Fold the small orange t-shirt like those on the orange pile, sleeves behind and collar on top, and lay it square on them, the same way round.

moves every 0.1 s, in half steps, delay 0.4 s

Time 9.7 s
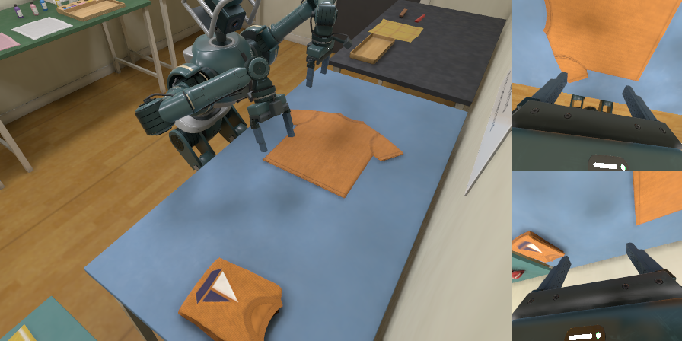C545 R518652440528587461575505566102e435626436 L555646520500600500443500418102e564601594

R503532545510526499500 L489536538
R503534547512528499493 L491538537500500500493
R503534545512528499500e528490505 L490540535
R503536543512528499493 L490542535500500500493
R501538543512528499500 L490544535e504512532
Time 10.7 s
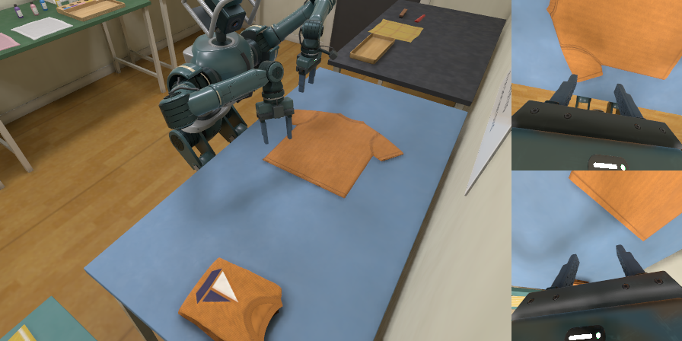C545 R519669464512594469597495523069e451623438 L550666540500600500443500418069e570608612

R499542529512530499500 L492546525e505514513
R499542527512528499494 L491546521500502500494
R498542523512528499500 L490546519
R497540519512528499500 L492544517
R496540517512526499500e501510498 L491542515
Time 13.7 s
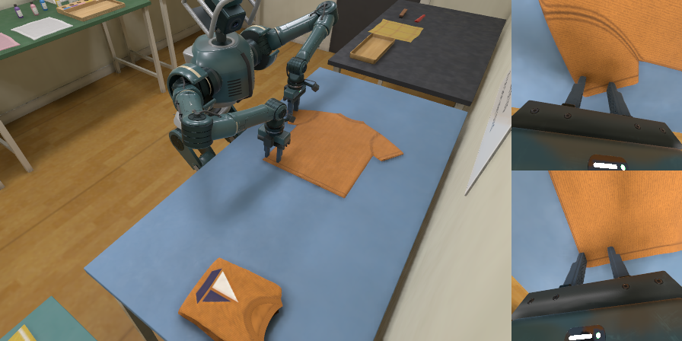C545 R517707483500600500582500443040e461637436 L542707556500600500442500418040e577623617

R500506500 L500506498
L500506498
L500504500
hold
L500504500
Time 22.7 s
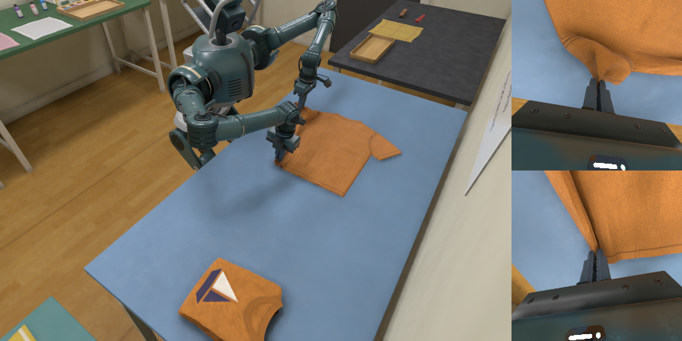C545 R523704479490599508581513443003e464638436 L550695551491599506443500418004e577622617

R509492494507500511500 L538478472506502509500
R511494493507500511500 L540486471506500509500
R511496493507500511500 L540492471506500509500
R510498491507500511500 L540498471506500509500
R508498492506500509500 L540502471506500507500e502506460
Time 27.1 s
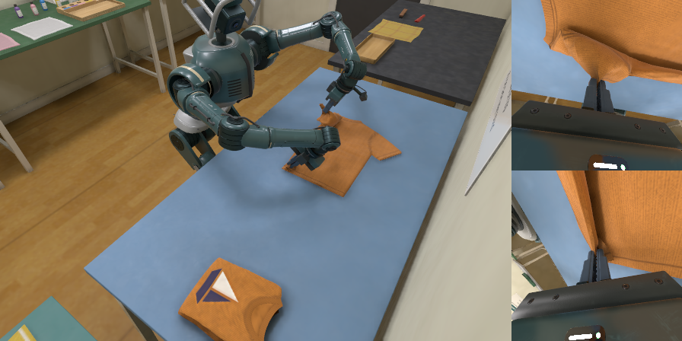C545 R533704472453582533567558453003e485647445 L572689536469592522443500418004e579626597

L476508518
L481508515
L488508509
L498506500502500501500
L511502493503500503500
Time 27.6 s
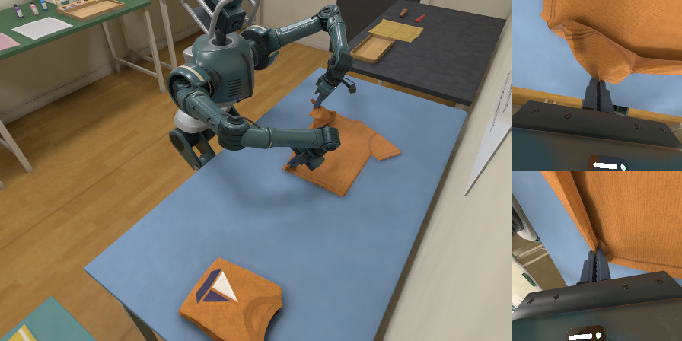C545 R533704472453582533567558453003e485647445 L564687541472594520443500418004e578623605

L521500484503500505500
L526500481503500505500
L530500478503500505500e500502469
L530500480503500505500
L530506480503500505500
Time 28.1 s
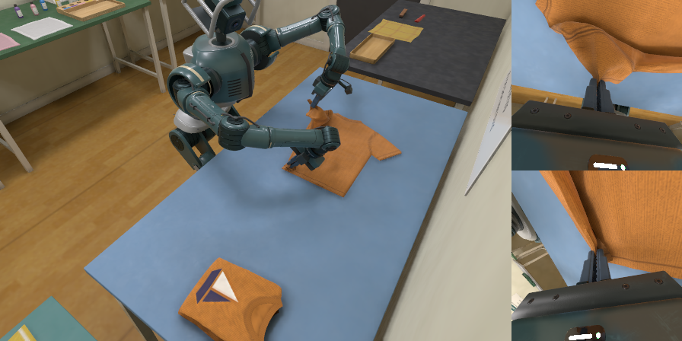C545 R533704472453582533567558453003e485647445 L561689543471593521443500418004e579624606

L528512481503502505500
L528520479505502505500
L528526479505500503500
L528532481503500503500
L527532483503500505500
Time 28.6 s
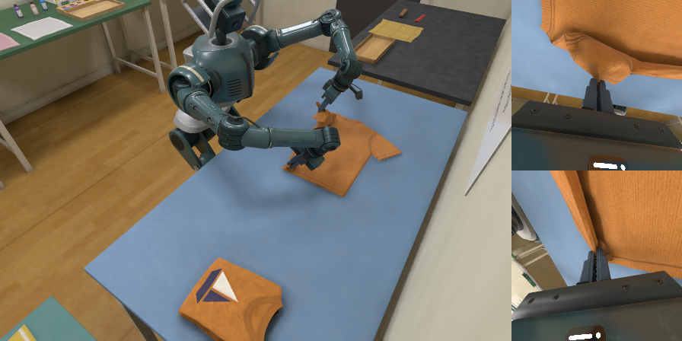C545 R533704472453582533567558453003e485647445 L569689538466591524443500418004e579626598

L525532483503500505500
L521528484503500505500
L517524487503500503500
L514520490502500501500
L512518491502500501500
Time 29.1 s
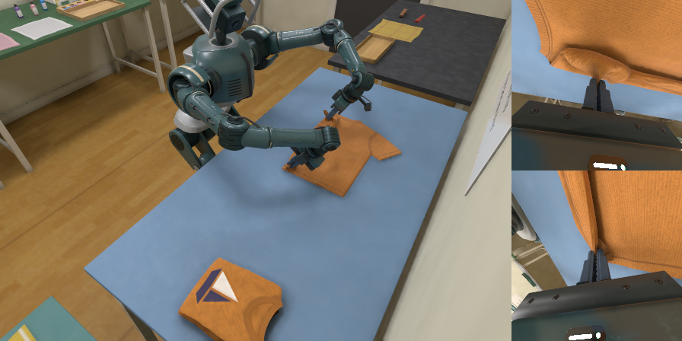C545 R533704472453582533567558453003e485647445 L577696532461588528442500418004e580633588

L512518491
L511516493500500502500
L507514496501500504500
hold
hold
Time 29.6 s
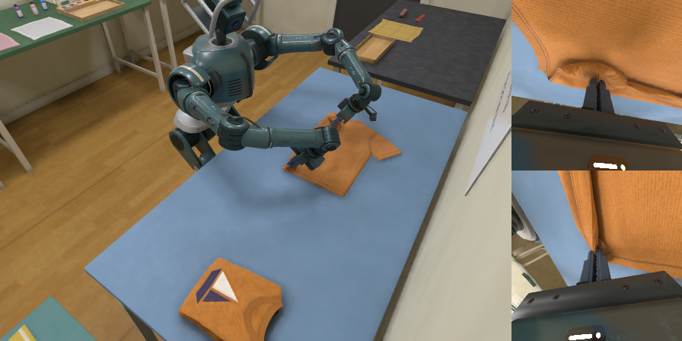C545 R533704472453582533567558453003e485647445 L581702529458586530442501418004e580639581

hold
L502502500
hold
hold
hold
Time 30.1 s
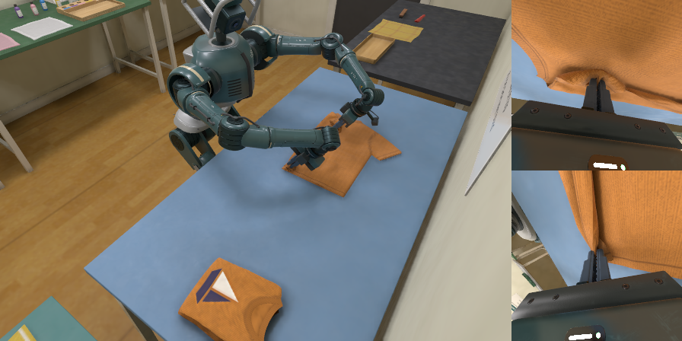C545 R533704472453582533567558453003e485647445 L583705528457585530442500418004e579641579

R500500500500500500510 L500500500500500500510
L500500500502500500518
R501500498
R503500497500500498505 L500502500500500500512
R504500499494498491500 L502500500498500499500
R503500497490500484504 L501498498497500497506
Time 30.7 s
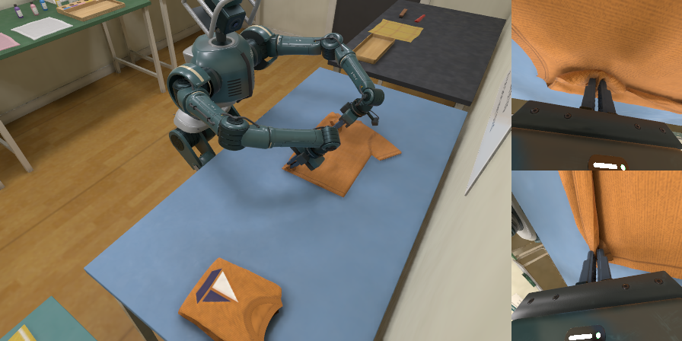C545 R533704472453582533567558453009e485647445 L583705528457585531442500418011e579641579

R503500497487500481500 L503494497497500495500
R505502497487500481504 L507494496497500495506
R507500496487500481500 L509492496497500495500e496482501
R505500495487500483500 L509492494497500495500e498488499
L505494495e498494500
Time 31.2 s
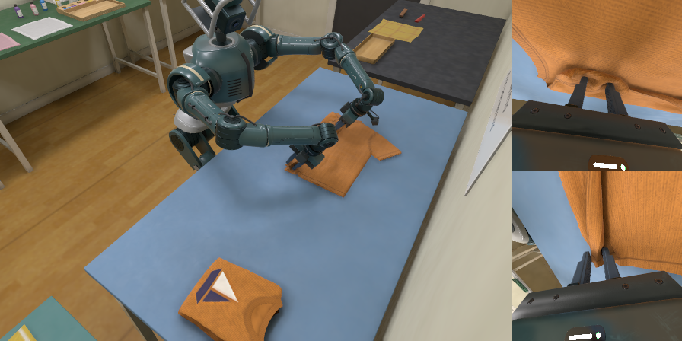C545 R533704472459587529571550450022e483646444 L583705527458586530442500418034e579641579

R502500500
R502502500500500500500
hold
hold
R491500506 L501494498497500497500
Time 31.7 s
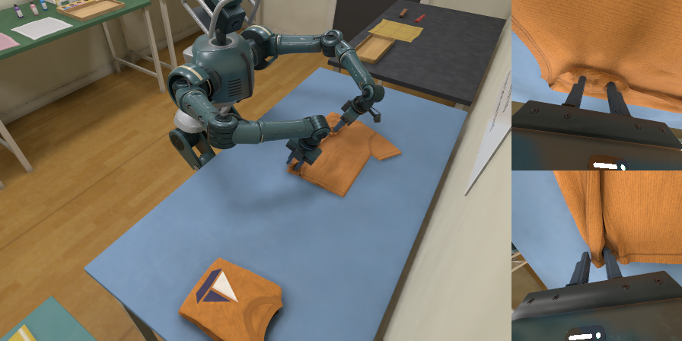C545 R534704471472594520577535446026e478643441 L585703526462588528442501418040e579638579

R484500512e486490495 L503486497497500495500
R483500513 L505482497497500495500
R484502510 L507482496495500495500
R488502509 L509482494495498495500
R489500507 L507482494496498493500
R493500504 L507484494496500493500
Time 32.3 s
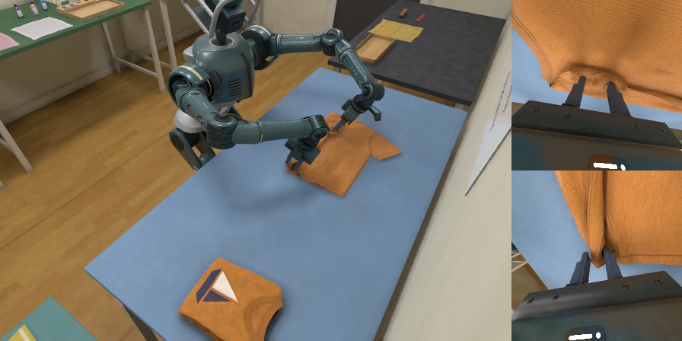C545 R533704472472594520577535446026e477642441 L586702526463589527442500418040e579637580

R497500503 L507484494494500493500
R499498502 L509482494492500492500
R498498500500500498500 L509482496490500486500
R500494500497500497500 L511482493490500484500
R502490500494500493503 L510482491488500484500
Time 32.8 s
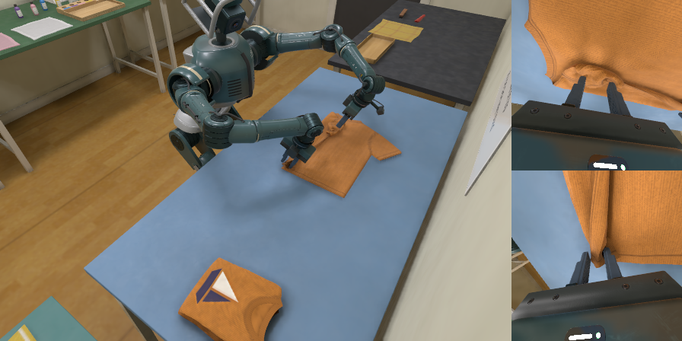C545 R530705474472594520577534446026e475641440 L588697524469592522443500418040e578634581

R505484497494500493500 L511482493488500484500
R507480494494500493500 L511480493487500483500
R507474494496500493500 L510482491489500482500
R509468494496500493500 L512482491490500484500
R513462493494500493500 L512482491488500484500
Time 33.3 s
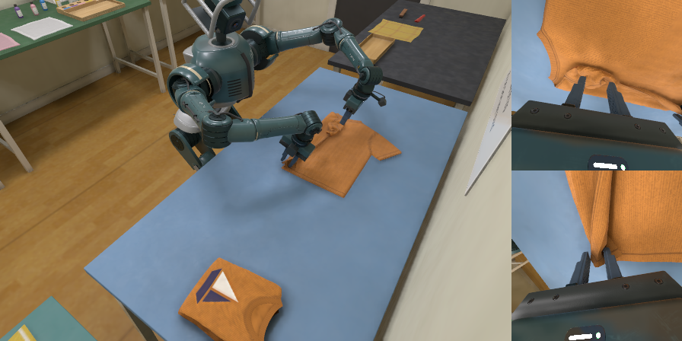C545 R530703475474595518578531446029e474640440 L590692522480597514443500418040e578629586

R513460493494500493500 L513482493488500484500
R507474496497500495500
R501492498 L501496498
hold
hold
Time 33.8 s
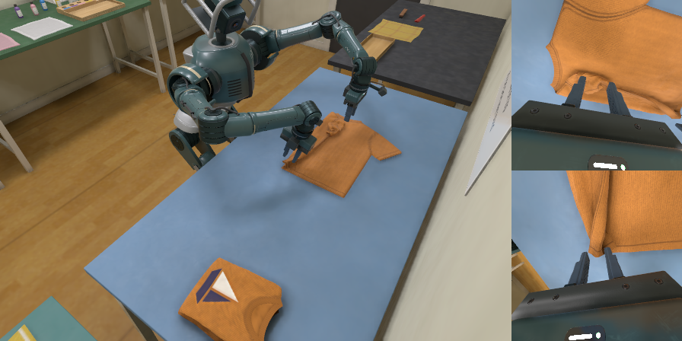C545 R532696473481597513580523444029e472636440 L593687520496600503443500418040e578624591

hold
hold
R524500482498500499500 L523502484497500495500e497496486
R549500465497500495500 L544504468493500489500
R556502459496500493500 L550504463493500489500
R554500460494500493500 L548506463493500489497
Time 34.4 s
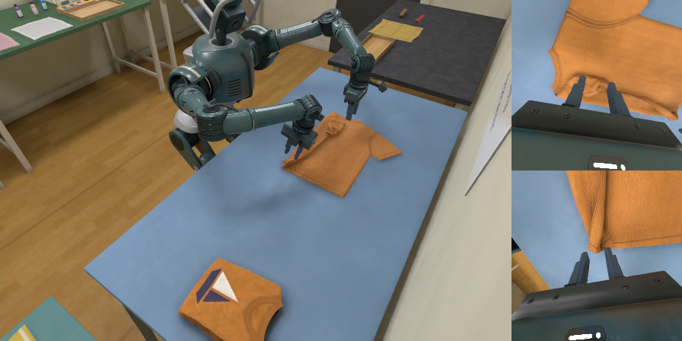C545 R533692472483598512580520444029e471635440 L594686520500600500443500418040e578623593

R550498463494500493500 L547506464493500489500
R549500465496500493500 L545510466493500489500
R545500466496500493500 L542510469491500488500
R543500466494500493500 L540510471491500488500
R540500471494500493500 L536510472493500489500
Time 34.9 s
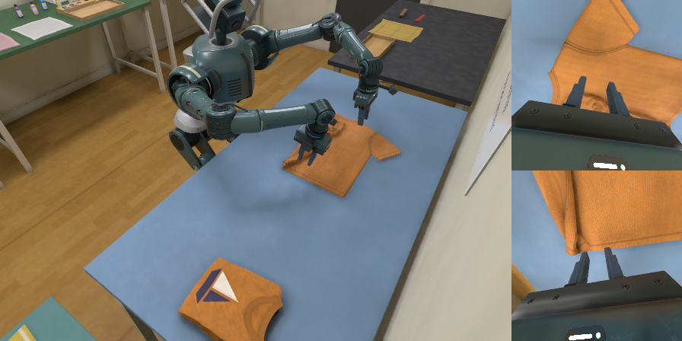C545 R544692464487599509581515443029e477635443 L604687512507600495443500418038e577625586

R538502472494500493500 L532512473493500489500
R534504473497500495500 L529512476494500491500
R533506475497500497500 L530514480494500493500
R533510477497500497500 L528518479497500495500
R531514478 L526520479497500495500
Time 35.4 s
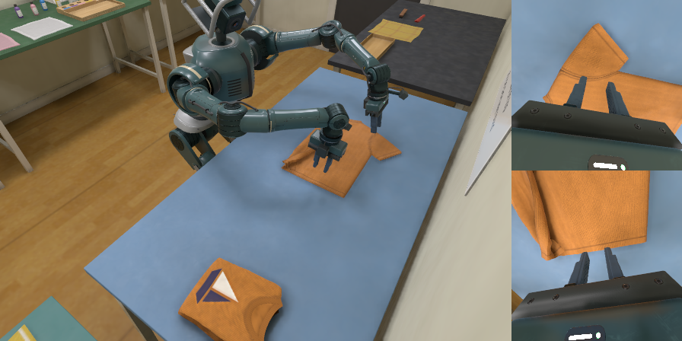C545 R556692455493600505582508443029e485637447 L616690504517598488443500418037e577629579

R528520479498500499500 L524522482496500493500
R526522481497500497500 L525524483496500493500
R526526481 L522526482497500495500
R524528482 L518528483495500495500
R523530484497500497500 L517528485495500495500
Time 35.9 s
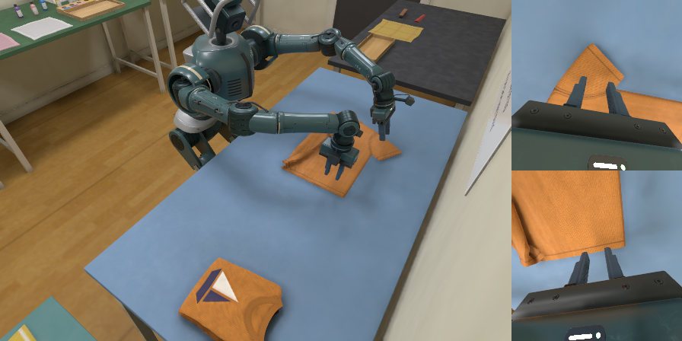C545 R566695448497600502582504443029e492640452 L624694497524596484443500418037e576635573

R519528487 L516526490497500495500
R510518491 L509516494
hold
hold
hold
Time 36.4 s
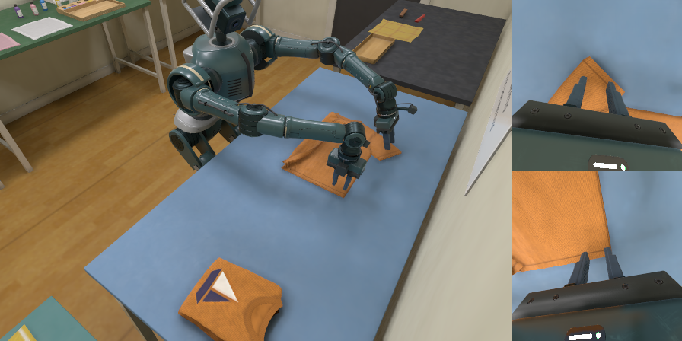C545 R573703443499600500582501443029e499645458 L630702493529594480443500418037e575641568

hold
R502502500 L503502503
R503504497 L505504505
R504508499 L507508504
R502508500 L504508501
R500506500 L501506498
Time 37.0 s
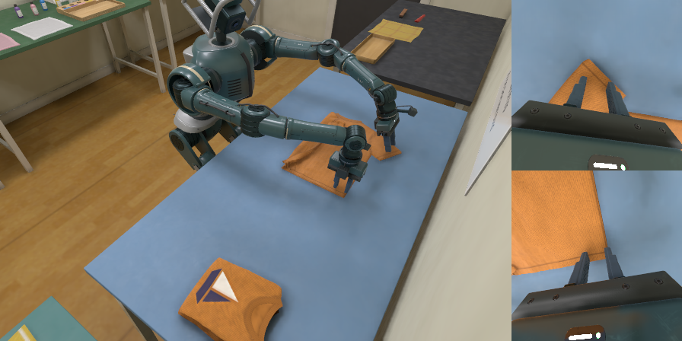C545 R574704442500600500582500443029e501647460 L630703493530593480443500418037e574643567

R500506498 L501506498
R500506498 L502506500
R500506500 L502506500
R500506500 L501506498
R500506500 L501506498
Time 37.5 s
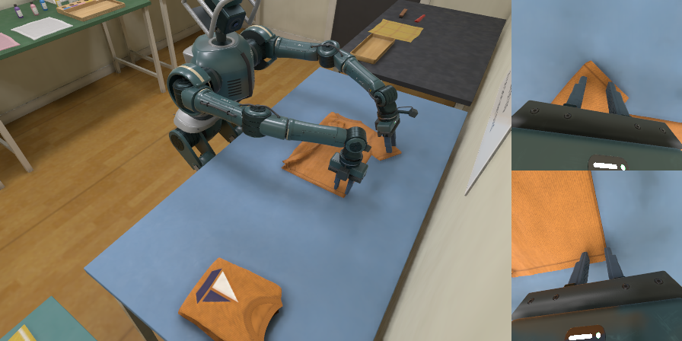C545 R574706442500600500582500443029e502648461 L632705493530593480443500418037e574644567

R500506500 L501506498
R500506500 L502506500
L502506500
R500504500 L504506499500500500497
R500506500 L503508497500500500496
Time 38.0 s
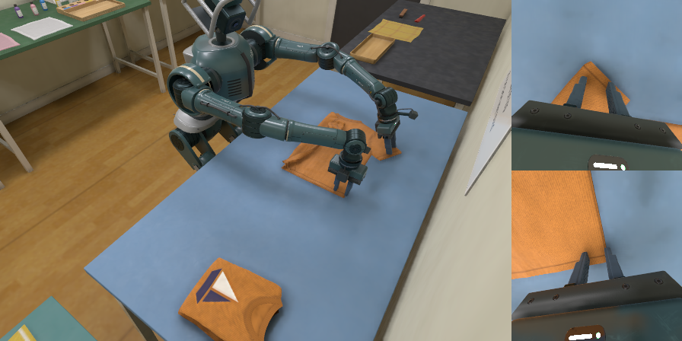C545 R574707442500600500582500442029e502649461 L632707493530593480443500418037e574645566

L501508498500500500509
hold
hold
hold
hold
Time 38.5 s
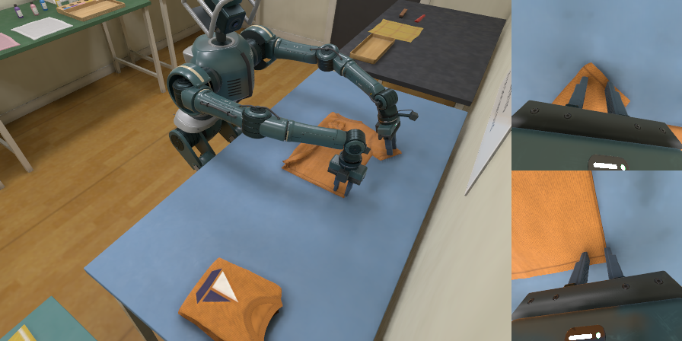C545 R574708442500600500582500442029e502649461 L633708493530593480443500418033e573647565

hold
R500506500500500500496 L500508500500500500494
R499506502
R497506503500500500494 L500508500500500502492
R495506503
R495508503500500500494 L500510500500500500494
R495508503
R496508501500500500496 L500510500502500501494
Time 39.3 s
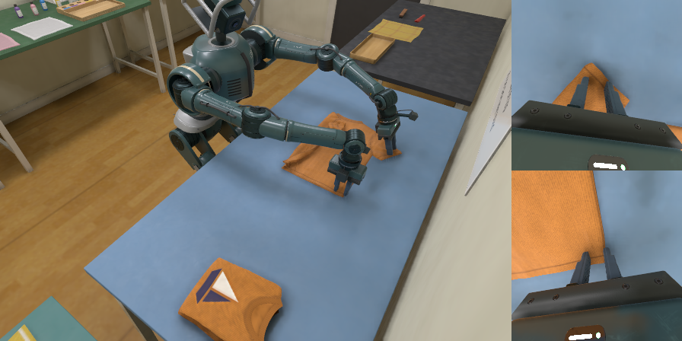C545 R574708442500600500582500442025e501649460 L633708492530593479443500418030e573647565

R497508503
R495508503500500502496 L500510500500500502496
R495508503
R496508501 L500510500500500500495
R496508501
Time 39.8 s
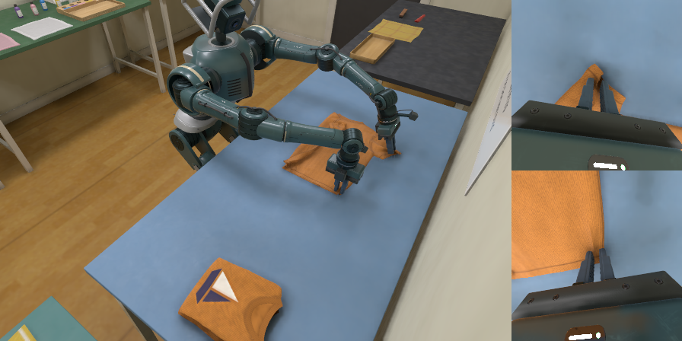C545 R573708443500600500582500443011e499648458 L633708493530593479443500418012e573647565

hold
hold
hold
hold
hold
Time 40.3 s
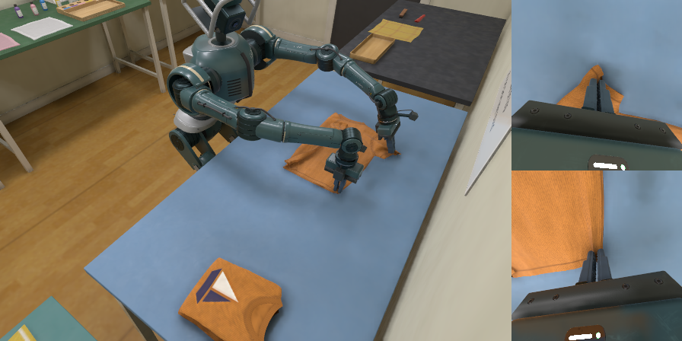C545 R572708444500600500582500443006e498648456 L633708492530593479443500418003e573647565

hold
R500510500
hold
hold
hold
R500508500
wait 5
R500510500
hold
hold
R500508500
L502512500
hold
L500510500
R500510500
hold
hold
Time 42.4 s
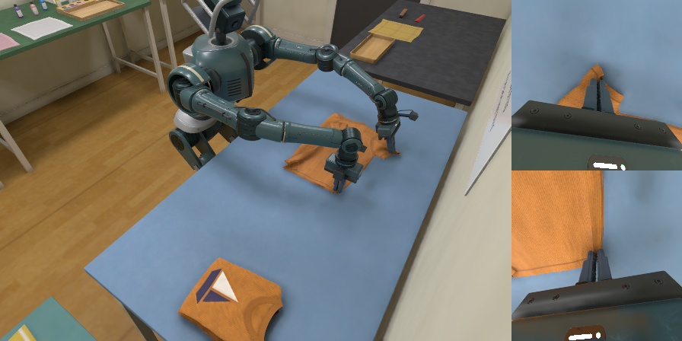C545 R572708444500600500582500442006e498648456 L633708492530593479443500418003e573647565

R500508500
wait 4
R500510500
hold
hold
R500508500
hold
hold
hold
R500510500
hold
hold
R500508500
hold
hold
hold
R500510500
hold
hold
R500508500
hold
hold
hold
R500510500
hold
hold
R500508500
hold
hold
R500506500500500500500 L500508502
R498504500500500498500 L497500503500500500500
R496502501497500497500 L493490506500500498500
R495498503497500495500 L490478509499500496500
R495494503496500493500 L488472509497500497500
R495490503494500491495 L486470510497500497500
R493488504494500491500 L484468510497500495500
R491486506494500491500 L483464513497500495500
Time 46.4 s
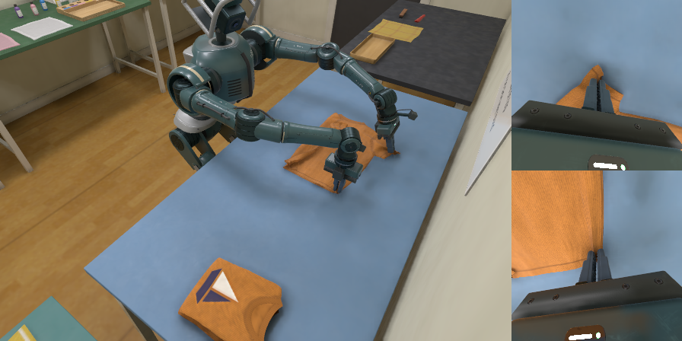C545 R572708444501600499582498443005e497647455 L632707493531593479443500418003e574645567

R491486506494500491500 L479466516497500495500
R491486506494500491500 L477468516497500495500
R491486506493500489500 L475468517497500495500
R489486507493500489500 L474468519495500495500
R487490507493500489500 L472472519494500493500
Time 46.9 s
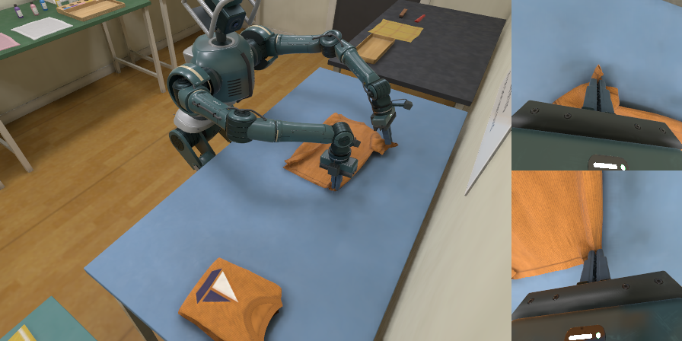C545 R570705445509599493581489443003e490644449 L628698496535591476443500418003e577636576

R488490509493500489500 L470476520496500493500
R488490509491500490500 L469480522497500495500
R486492510491500490500 L469484524497500495500
R488494509493500487500 L467488523496502493500
R486496510493500487500 L467494523494500493500e493476531
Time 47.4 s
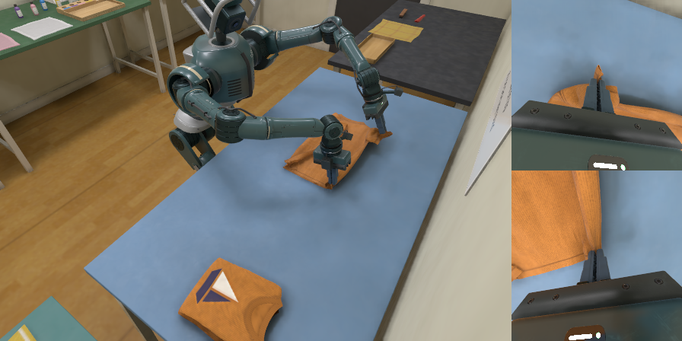C545 R567701447519597487580477444003e482640444 L621690501540587472443500418003e578627587

R486498510491500490500 L467500523494500493500
R485500508491500490500 L467504523497500495500
R488500509491500488500 L469510522497500495500
R488502509493500487500 L470514522496500493500
R488504509493500489500 L470518522496500493500
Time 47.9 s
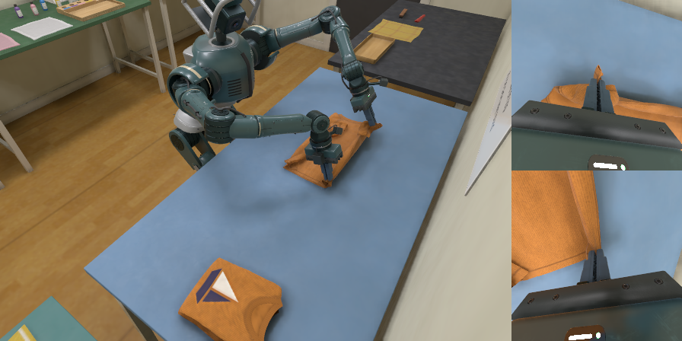C545 R563699450529593480576464446003e475638441 L612686507546583468443500418003e577621596

R489508507494500491500 L472522519497500495500
R489508507491498490500 L475526517497500495500
R489508507491500490500 L477528516497500495500
R491508506494500491500e491498498 L479528516497500495500e511524512
R493508506494500491500 L481528515497500495500e514534513
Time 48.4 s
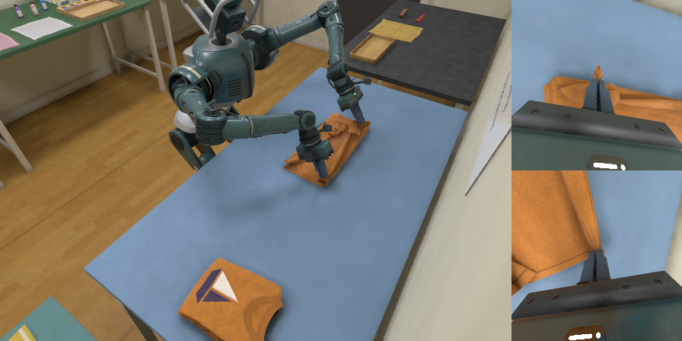C545 R560699452539588473572452449003e470637439 L603689513551579465442500418003e577619603

R495508505494500491500 L484528512495500495500e511530510
R493510504496500493500 L485526508
R495508503496500493500 L488526509497500497500
R497508503494500493500 L490522509
R497506503495500495500 L491520506499500496500
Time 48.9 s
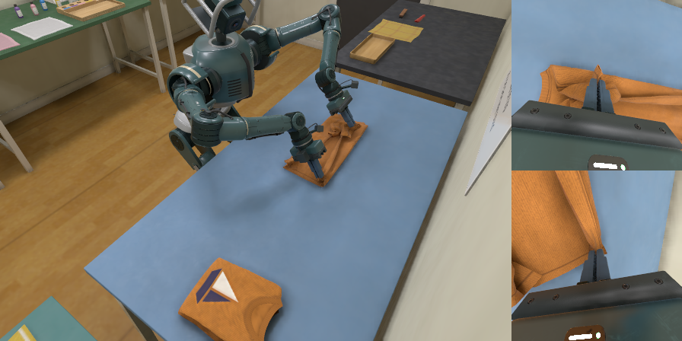C545 R557701454547582467567443453003e467638437 L597696517555575462442500418003e579624606

L494512501
R500500500500500498500 L498504500
hold
hold
hold
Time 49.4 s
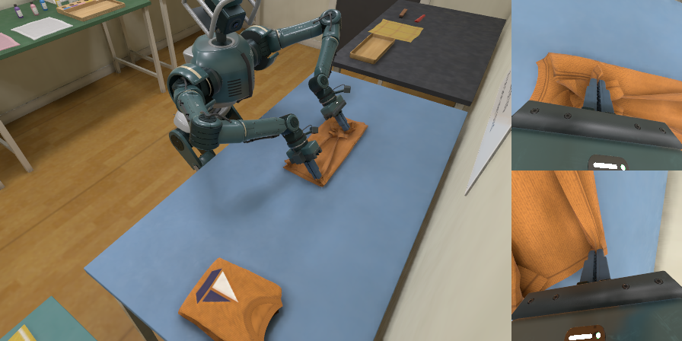C545 R556703455552577464563437456003e466640437 L594702520557572460442500418003e580629606

hold
hold
L500502502
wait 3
R500500500500500500510 L500500500500500498510
R500498500500500500511 L500500500498500499517
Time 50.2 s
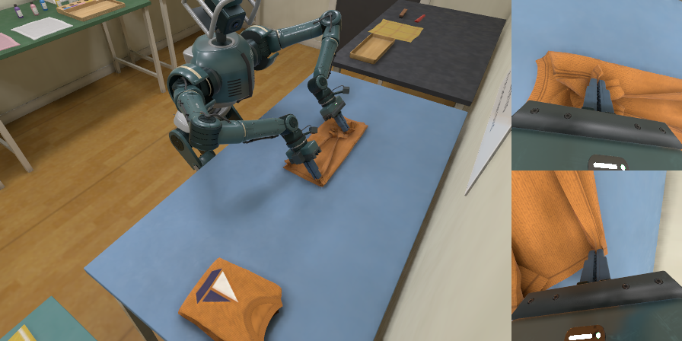C545 R556704455553577463563436456003e466640437 L594703520557571460442500418003e580629606

R500496500 L500500500
R500494500 L500498500500500500514
R498494500 L500496500
R496492501 L500494500500500502507
R495492503 L498494500503500503500
R493490506500500500505 L498492500503500505500
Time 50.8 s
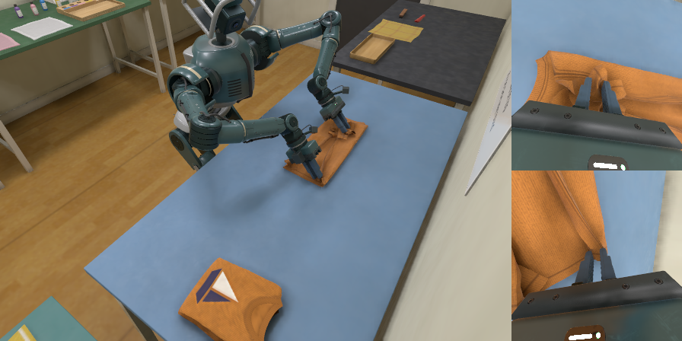C545 R556703455553577463563436456014e466640437 L593703520558571459442500418020e581630607

R491488506503502503500 L496488501504496509500
R489486507507506504505 L494484501504494516500
R487482507509508504500 L492478502504494517500
R486480510509506504503 L492474502506492517503
R483476513510506506500 L492472500506492517500
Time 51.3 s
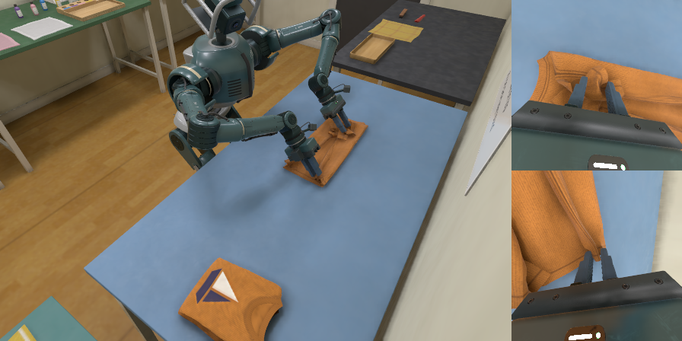C545 R554701456552577463563436456019e465639437 L593701520556573461443500418034e580628607

R481476513510506506500 L491468498506492517500
R483476515509506504500 L491470498506492517500
R483478513509508504506 L492470494504492517500
R480480511514516505500 L491474490505486519500
R480478511517524502503e495482503 L490476484505480521500
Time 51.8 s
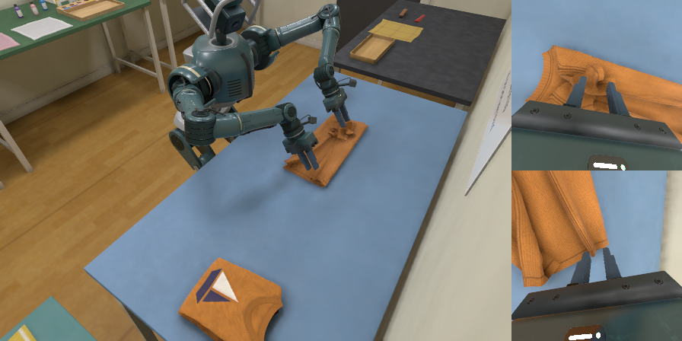C545 R550695459547582467563443447024e463636437 L591694520545583469449495414037e578623607

R478480512519526501500 L488478478504476524500
R476480512519526501503 L487478472504476524500
R476480512519528501500 L485478467503476522500
R476482512517526502500 L485480467505478521500
R484488508511516501500 L491488480503486514500
